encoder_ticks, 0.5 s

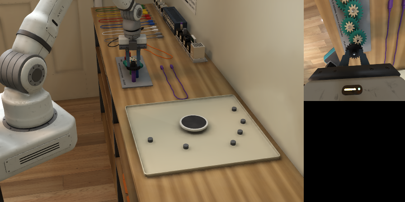R joints -19 43 94 0 42 144, 609 191 94, 0 1 -100, 82 -58 0, 30. Torso joints 580. Base. Camera -367 -1116 837, 55 67 -49, 77 -64 -1
1831,2541,3120,2052,2526,3687,30,580,0,0,2048

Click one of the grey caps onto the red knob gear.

1869,2484,3119,2053,2585,3600,30,580,0,0,2048
